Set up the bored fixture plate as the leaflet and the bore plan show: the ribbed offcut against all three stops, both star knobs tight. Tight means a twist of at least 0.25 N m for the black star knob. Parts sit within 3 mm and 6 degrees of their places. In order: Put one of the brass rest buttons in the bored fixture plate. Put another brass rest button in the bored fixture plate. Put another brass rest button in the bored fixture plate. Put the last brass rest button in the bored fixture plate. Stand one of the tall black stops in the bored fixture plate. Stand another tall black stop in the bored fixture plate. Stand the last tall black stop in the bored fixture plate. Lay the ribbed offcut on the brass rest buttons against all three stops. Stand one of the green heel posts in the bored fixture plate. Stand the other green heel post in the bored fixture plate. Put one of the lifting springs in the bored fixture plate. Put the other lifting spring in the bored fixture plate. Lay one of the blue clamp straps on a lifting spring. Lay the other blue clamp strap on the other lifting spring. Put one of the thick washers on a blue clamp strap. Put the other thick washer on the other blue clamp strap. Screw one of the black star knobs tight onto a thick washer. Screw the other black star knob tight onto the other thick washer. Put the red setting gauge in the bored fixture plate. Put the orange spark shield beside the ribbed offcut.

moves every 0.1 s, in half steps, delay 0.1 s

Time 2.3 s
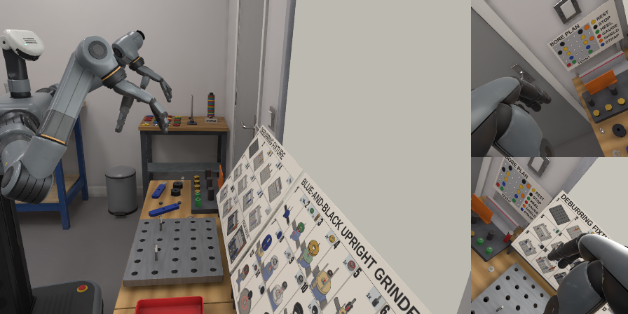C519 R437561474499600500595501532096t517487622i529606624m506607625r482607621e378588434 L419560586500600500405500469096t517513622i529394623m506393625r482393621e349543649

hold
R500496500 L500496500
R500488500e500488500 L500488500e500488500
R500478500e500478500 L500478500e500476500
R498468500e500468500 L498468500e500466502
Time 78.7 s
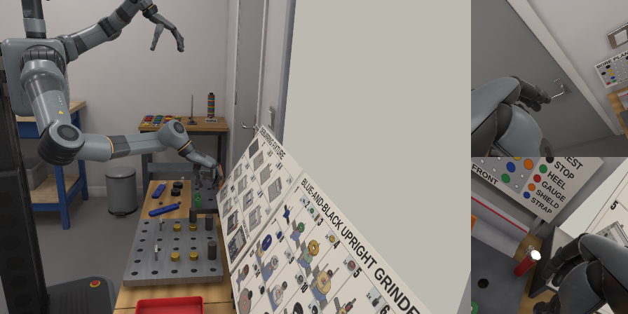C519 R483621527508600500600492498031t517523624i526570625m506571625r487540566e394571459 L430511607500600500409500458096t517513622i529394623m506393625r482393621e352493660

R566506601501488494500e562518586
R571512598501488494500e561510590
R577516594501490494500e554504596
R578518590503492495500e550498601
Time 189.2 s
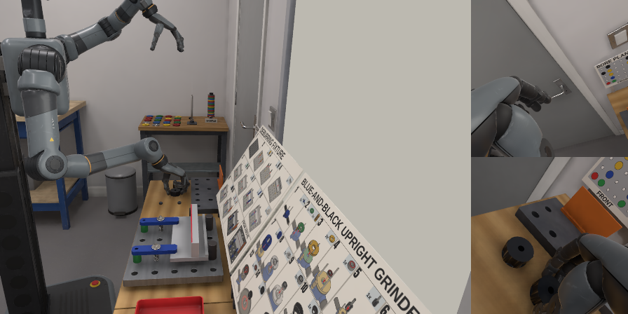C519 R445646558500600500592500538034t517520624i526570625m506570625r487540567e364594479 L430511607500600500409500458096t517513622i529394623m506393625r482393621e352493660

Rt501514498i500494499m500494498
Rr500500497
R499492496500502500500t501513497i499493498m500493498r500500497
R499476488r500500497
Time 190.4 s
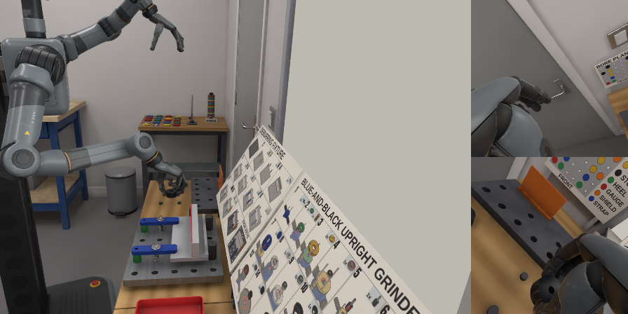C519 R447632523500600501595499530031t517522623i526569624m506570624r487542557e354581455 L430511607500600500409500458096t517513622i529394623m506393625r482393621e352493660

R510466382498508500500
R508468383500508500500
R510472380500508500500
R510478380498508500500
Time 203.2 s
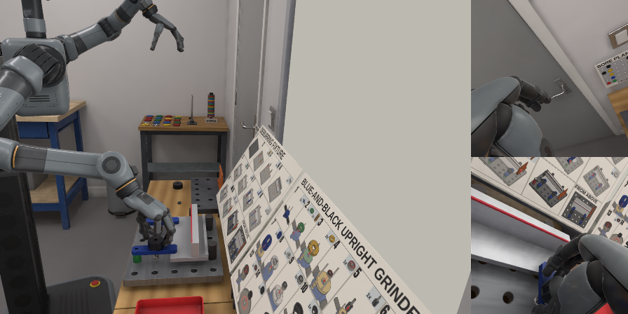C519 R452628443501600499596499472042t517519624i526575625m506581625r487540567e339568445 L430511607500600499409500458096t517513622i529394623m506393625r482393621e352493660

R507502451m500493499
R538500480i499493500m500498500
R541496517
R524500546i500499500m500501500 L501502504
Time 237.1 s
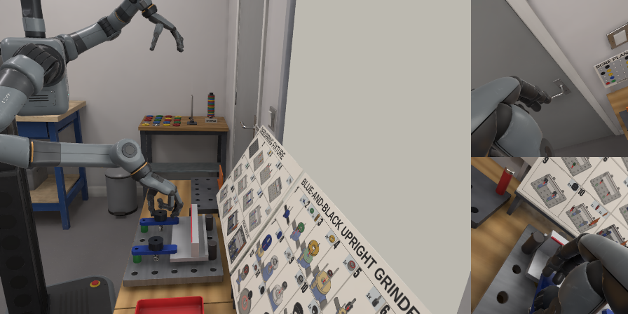C519 R451628482500600499600500502043t516515624i526575625m506575625r487541566e346566443 L429510607500600500409500458096t517513622i529394623m506393625r482393621e352493660

R465502476t500501500 L501500498
R492500444
R501500428t499499500
R499502430m500493498 L501500496
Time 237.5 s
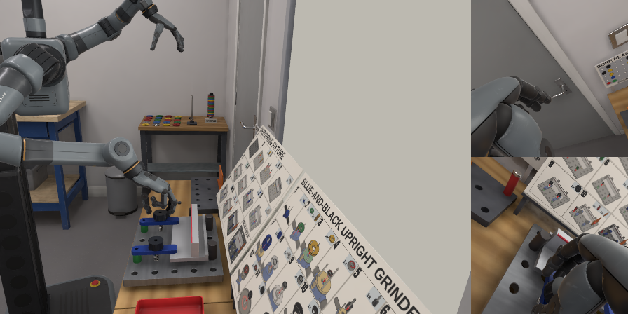C519 R446628480501600499600499503043t517519624i526575625m506582626r487541566e340564442 L430510607500600499409500458096t517513622i529394623m506393625r482393621e352493660

R520502456i500496500m500493498
R544502493i499493500m500499500e548504492
R534498529
R510498549i500499500 L501502504
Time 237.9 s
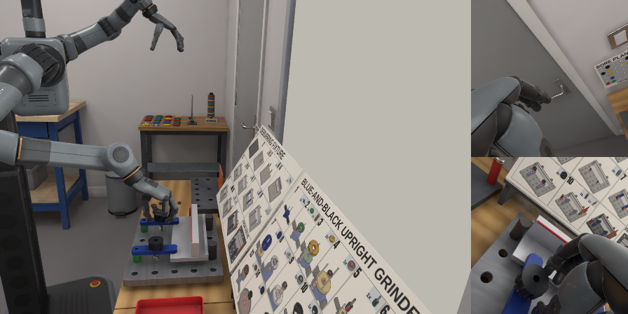C519 R450629471500600499600500502039t517519624i526576625m506574624r487541566e343561439 L430510606500600500409500458096t517513622i529394623m506393625r482393621e352493660

R500498558
R500498560t505505500i500501500 L497500505
R478498543t505508500
R455500517
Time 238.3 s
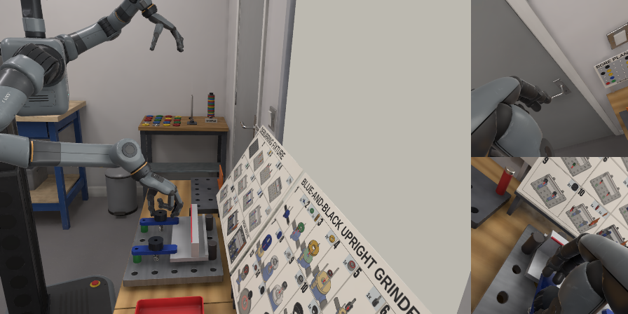C519 R451628482500600499600500502043t516515624i526575625m506575625r487541566e346566442 L429510607500600500409500458096t517513622i529394623m506393625r482393621e352493660

R465502476t500501500 L501500498
R491500445
R499502428m500498499
R499502430m500493498
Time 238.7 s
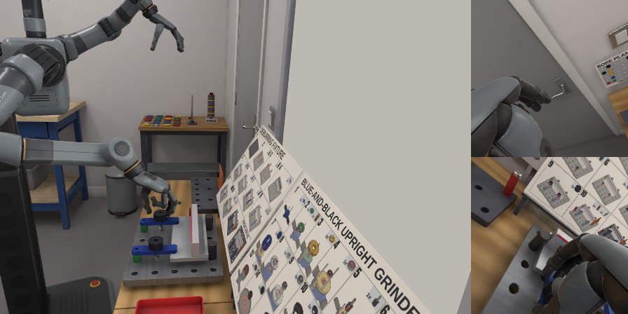C519 R446628480501600499600499503043t517519624i526575625m506581626r487541566e340563442 L430511608500600499409500458096t517513622i529394623m506393625r482393621e352493660

R521502458m500493498 L499498496
R544500495i499492499m500498500
R534498529i500497500m500500501e541514500
R507500544e516514506 L501502504
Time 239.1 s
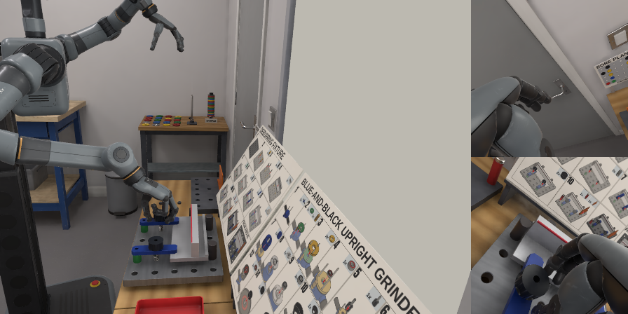C519 R451628472501600499600499502039t517519624i526575625m506574624r487541566e345561439 L430510606500600500409500458096t517513622i529394623m506393625r482393621e352493660

R486500536i500501500m500501500
R481498521 L497500505
R485498508t504505500
Rt501502500
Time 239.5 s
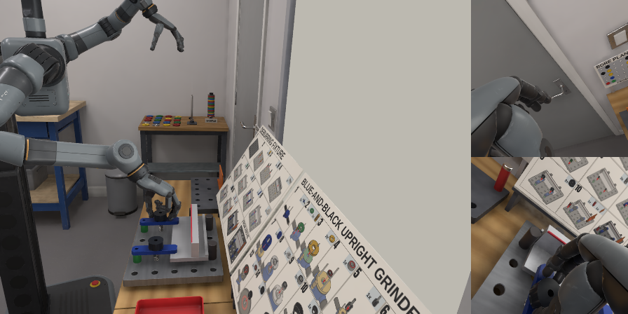C519 R449629478500600499600500502041t516517624i526575625m506575625r487541566e344563440 L430511607500600500409500458096t517513622i529394623m506393625r482393621e352493660

R499500496 L503500497
hold
Rt499503500i500497500m500497500
R498500499t500506500i499492500m500495500
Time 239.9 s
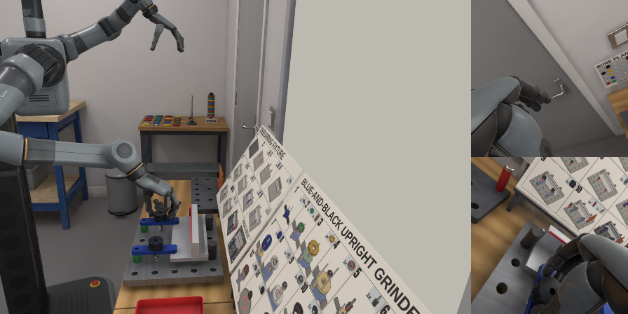C519 R448628478500600499600500502040t517519624i526575625m506575625r487541566e343562440 L430511607500600500409500458096t517513622i529394623m506393625r482393621e352493660

R497502495500504500500i500495500m500495500
R499502496500510500500t500501500i500495500m500495500 L498500500
R499500496500518500500t500507498i500497499m500496499
R500500498500526500500t501521494i499490497m500490496r500500498
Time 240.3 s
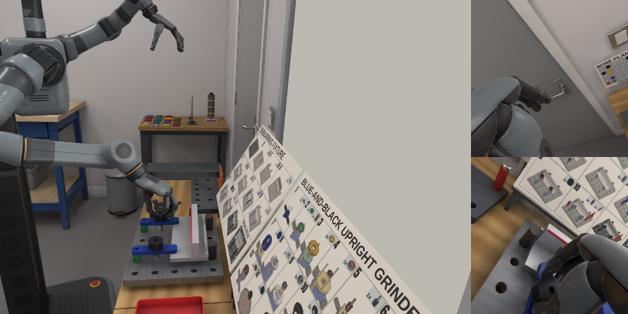C519 R448628478500600499600500499033t517522624i526571625m506572625r487541566e342564441 L430511607500600500409500458096t517513622i529394623m506393625r482393621e352493660

R500502498500534500500t503534488i499484495m500485494r500500497
R500500498500540500500t504535487i499482495m500483493
R501500498498544500500t504535487r500500497
R501500498498548500500i499482495m500483493r500500497e511542536
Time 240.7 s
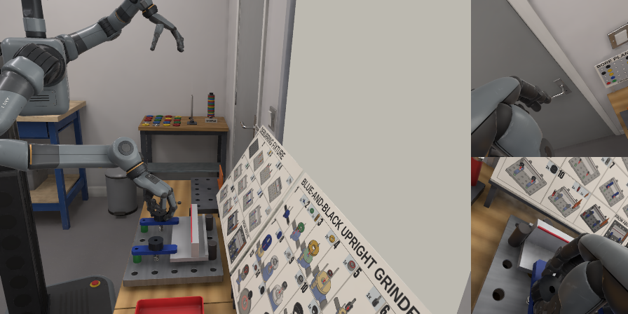C519 R448629478500600499597500475029t516524623i526570624m506571624r487541564e341572448 L430511607500600500409500458096t517513622i529394623m506393625r482393621e352493660

R501500496500548500500
R501500496500546500500r500500497
R501500496500546500500
R501500496498548500500
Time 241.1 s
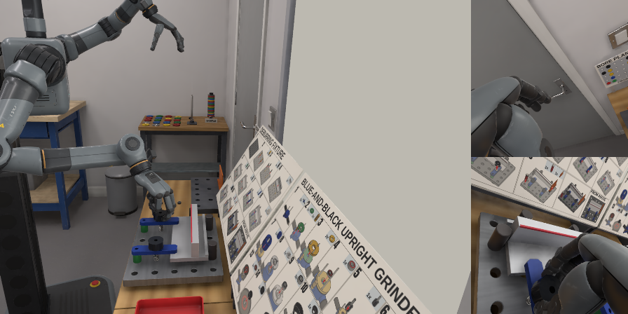C519 R449629478499600500580500440029t516524623i526569624m506571624r487541560e345583458 L430511607500600500409500458096t517513622i529394623m506393625r482393621e352493660

R499500496498548500500t505534487i499483495m500484494r500501498
R499500496500548498500e528528538
R499500494500546498500t506533488i499484495r500501498
R499500494498546500500
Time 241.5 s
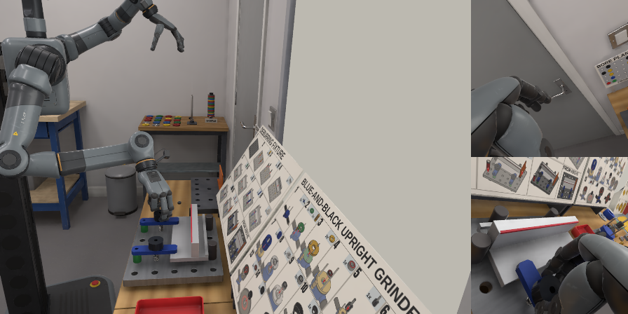C519 R449629478500600500558500418029t515524623i526569624m506571624r487542558e349588465 L430511607500600500409500458096t517513622i529394623m506393625r482393621e352493660

R499500494498548500500
R499500494500548500500
R499500494500548500500
R499498494498548500500
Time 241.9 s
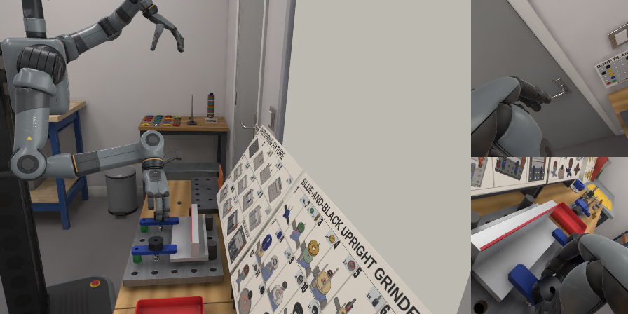C519 R449629478499600500527500404029t514524623i525569624m506571624r487542557e356593475 L430511607500600500409500458096t517513622i529394623m506393625r482393621e352493660

R497498495498546500500t509533488r500501500e535510535
R497500495500528500500
R497500495500512500500
Ri499485496
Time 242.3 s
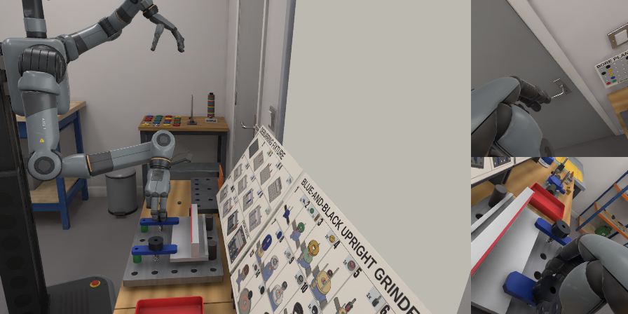C519 R450629477499600500499500400029t513524623i525568624m506571624r486543557e363595482 L430511607500600500409499458096t517513622i529394623m506393625r482393621e352493660

Rt510533488
Rt508525493i499489497m500488496
R497498497t502509498i500496499m500496499
R497496495500500500500t500499500i500501500m500501500
R495496495500494500500t500499500i500501500m500501500
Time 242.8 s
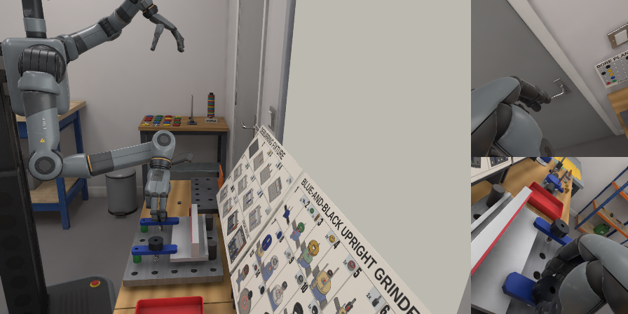C519 R450628477499600500498500400031t514523623i526569624m506571625r486543557e363595482 L430511607500600500409500458096t517513622i529394623m506393625r482393621e352493660

R495496497500482500500t500499500i500502500m500502500
R496498499500452500500t500500499i500502500m500503500
R498500499500426502500t500495499i501506500m500506500r500499501
R498500500500414502500t501496500m500504500r500499505e440460414
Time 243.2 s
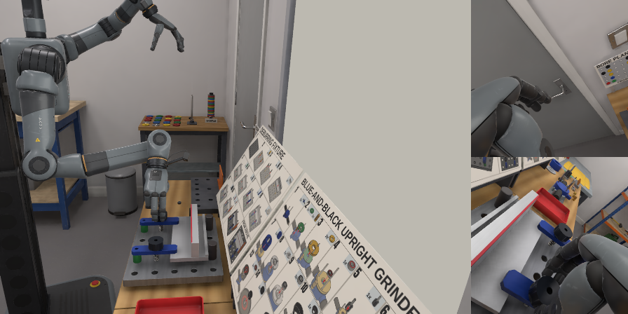C519 R449628477499600500514500401036t514520624i526571624m506573625r486543557e359594478 L430511607500600500409500458096t517513622i529394623m506393625r482393621e352493660

R499500502500410500500t502496500m500502500r500497507
R499500502500408500500t502500500i500501500r500498507
R497498503502416501500t502501500r500499505
R499498502502446500500r500500503
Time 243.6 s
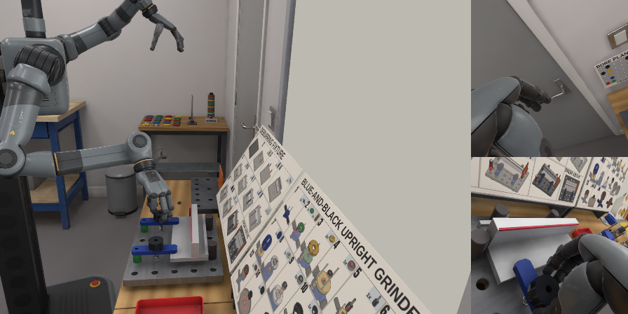C519 R448628477499600498571499429044t516516623i526576625m506577625r487540563e347585460 L430511607500600500409500458096t517513622i529394623m506393625r482393621e352493660

hold
Rt500501500r500500501
hold
Rt500503500i500498500m500497500
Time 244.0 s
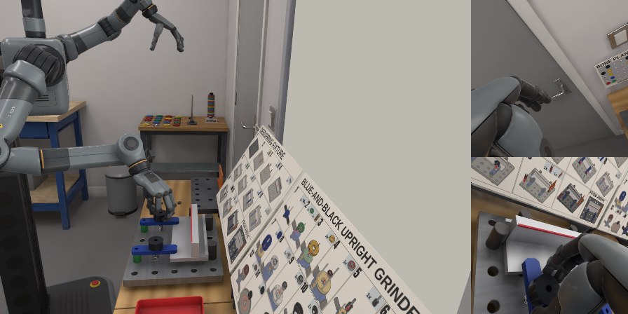C519 R448628477500600498585499448043t517517623i526576625m506577625r487540566e343580455 L430511607500600500409500458096t517513622i529394623m506393625r482393621e352493660

R501500504500502500500t500508500i499492500m500492500
R503502505500504500500t500505500i500495500m500495500
R503502503500510500500t501509499i500496499m500496499r500500499
R500500502500516500500t502520495i499492498m500492497r500500497e511510510
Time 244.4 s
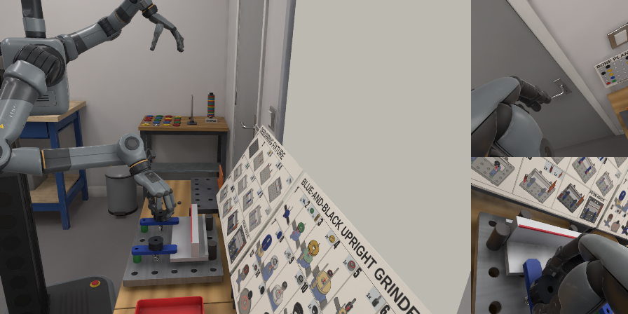C519 R449628477500600498585499447033t517522623i526571625m506571625r487540566e343580456 L430511607500600500409500458096t517513622i529394623m506393625r482393621e352493660

R500500502500526500500t504532489i499485496m500486494
R502500501500534500500t504532489i499484496m500484494r500500497
R502498500500540500500t506533488i499483496m500482494r500500497
R501498498500544500500t508533488r500500497
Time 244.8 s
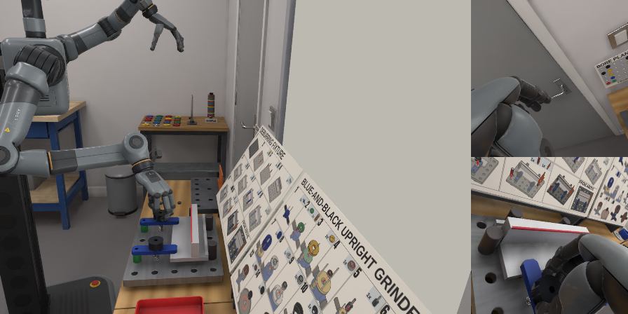C519 R449628478499600499574500432029t513524623i526570624m506571624r487540563e346584460 L430511607500600500409500458096t517513622i529394623m506393625r482393621e352493660

R500500498500546500500t510534488r500500497
R498500499500544500500t512534487m500482493r500500497e529522536
R498500499500534500500
R498500499500524500500t514533488r500501498
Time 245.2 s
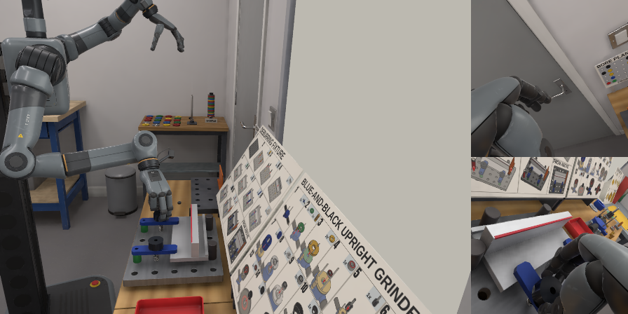C519 R449628478499600500549500413029t510524623i525568624m506571624r487540560e352590468 L430511607500600500409500458096t517513622i529394623m506393625r482393621e352493660

R498498500500500500500
hold
Rt514533488i499486496m500483494r500501499
hold
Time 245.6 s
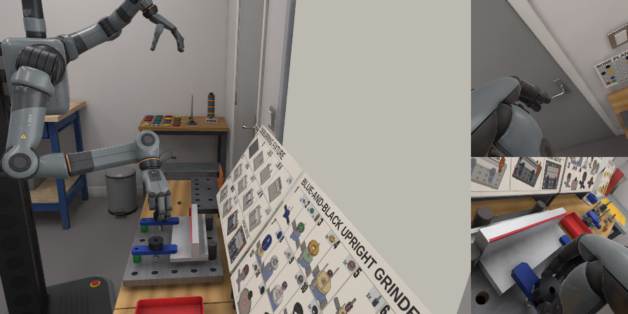C519 R449628478499600500546500411029t512524623i525569624m506571624r487541558e353590469 L430511607500600500409500458096t517513622i529394623m506393625r482393621e352493660

R500500500500502500500
Rt512530490i499487496m500484494r500501499
Rt506514497i499494499m500493498
R500498500t500499500i500501500m500500501r500499500
R500496500t500499500m500501500r500499501
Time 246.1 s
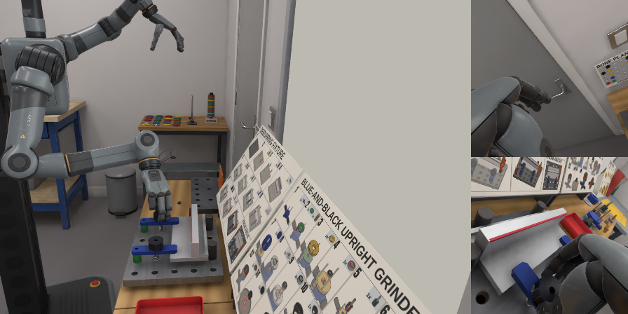C519 R449628478500600500546500411030t512524623i526569624m506571624r486543556e353590469 L430511607500600500409500458096t517513622i529394623m506393625r482393621e352493660

Rt500499500i500502500m500502500
R498496500t500499500i500502500m500502499
R498496500t500497500i500504500m500504500
R500482500t503491500i501508500m500507500r500499504
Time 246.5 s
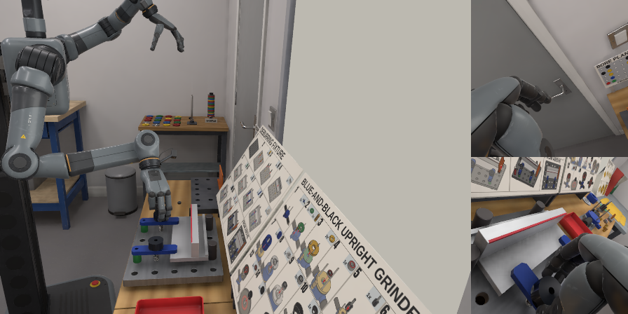C519 R449628478499600500545500411035t512521623i526571625m506574625r487542557e353590469 L430511607500600500409500458096t517513622i529394623m506393625r482393621e352493660

R500464502t504493500i501506500r500499505
R510458516500490500500t504496500m500502500r500498506
R525462535499476502500r500500505
R539472556497464505500r500500504e545494491
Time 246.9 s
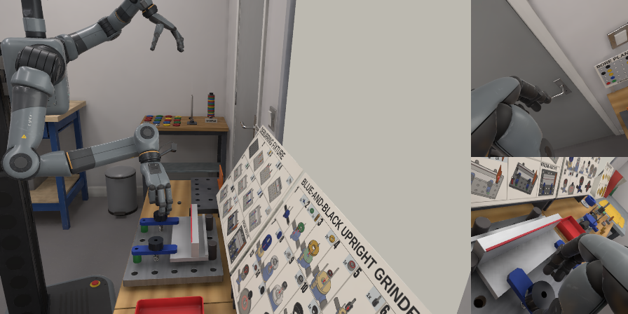C519 R450622479500600500547500412048t515514623i526578625m506580625r487540562e354590469 L430511607500600500409500458096t517513622i529394623m506393625r482393621e352493660

R549480572497454505500e553492491
R555484579497448505500e558492494
R557482581497448503500r500500501e560490500
R557480581497448503500e563488503
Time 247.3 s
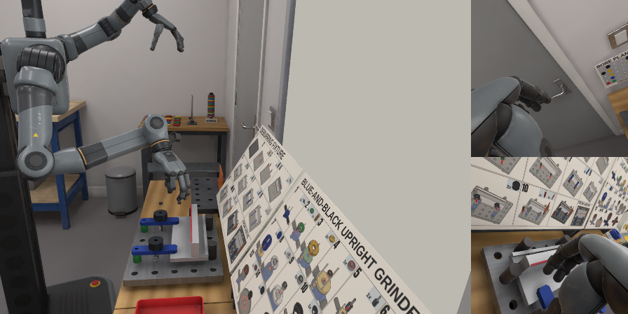C519 R461616495497600496576500436048t516514623i526578625m506579625r487540566e369588468 L430511607500600500409500458096t517513622i529394623m506393625r482393621e352493660

R555478581497446503500
R557478581497446503500
R558478578498446500500
R563478573498446500500
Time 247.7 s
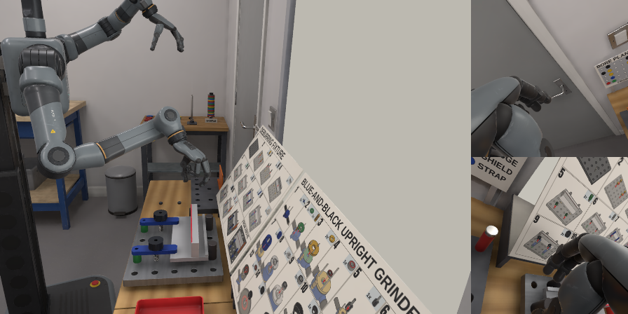C519 R472612510497600491594500466048t516514623i526578625m506579625r487540567e380586469 L430511607500600500409500458096t517513622i529394623m506393625r482393621e352493660

R567478570496446501500
R568480559496450501500
R571484546498454499500
R560496533500464498500
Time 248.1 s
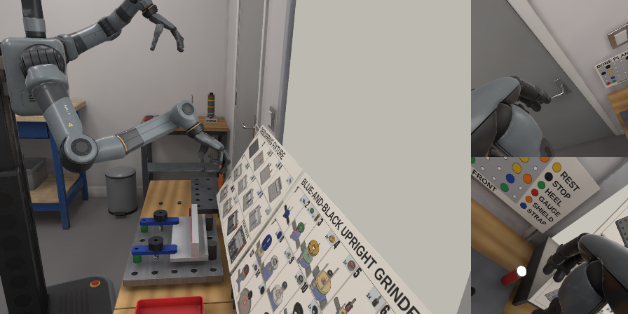C519 R486607525500599487600501505048t516514623i526578625m506579625r487540567e394581473 L430511607500600500409500458096t517513622i529394623m506393625r482393621e352493660

R542512519500476498500
R521516509500488500500
hold
R500502500502498500500
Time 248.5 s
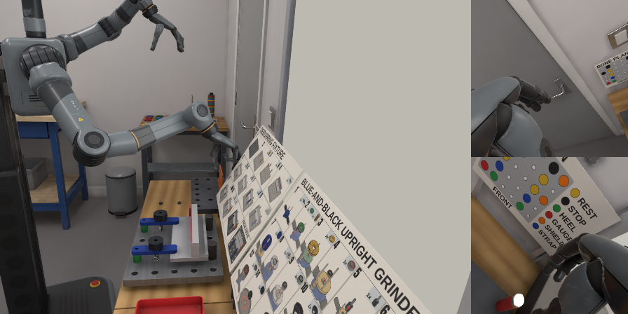C519 R496608530503599486597501524048t516514623i526578625m506579625r487540567e401578475 L430511607500600500409500458096t517513622i529394623m506393625r482393621e352493660

hold
Rt500501501i500499500m500499500
R498518500t500507501i500495500m500495500
R499542502t500510500m500495500
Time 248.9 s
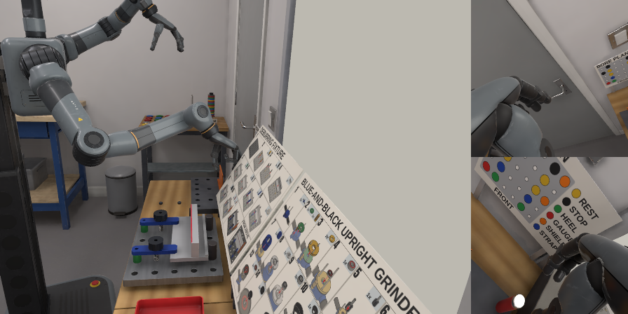C519 R496608530503599487597500525048t516515623i526578625m506579625r487540567e401578475 L430511607500600500409500458096t517513622i529394623m506393625r482393621e352493660

R497560503t500505500i500495500m500495500
R498566500500498498500t500505500i500495500m500495500
R498564500t501501500i500499500m500499500e488510501
R498562500t501511497i500495499m500495498r500500498e490508502
